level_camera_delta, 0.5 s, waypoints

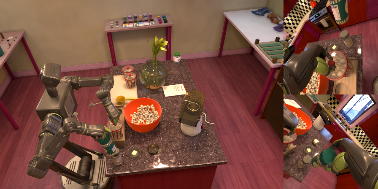R -292 1017 786, 21 98 0, 95 -20 25, 57, tips 15 10 124, 24 82 126, 6 82 126, -10 43 56, -22 41 51. L -274 1153 1014, -1 100 -1, -65 0 76, 10, tips 15 -29 124, 16 -62 125, 6 -46 63, -11 -43 56, -22 -42 50. Base. Camera 2267, -5 66 75, 100 7 0

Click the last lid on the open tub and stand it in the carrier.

R500500500500500500485t502533493i497483498m500483496r499500500l500500500 L500499501500500500490t501486496i502514495m500500500r500500500l500500500 B500500500
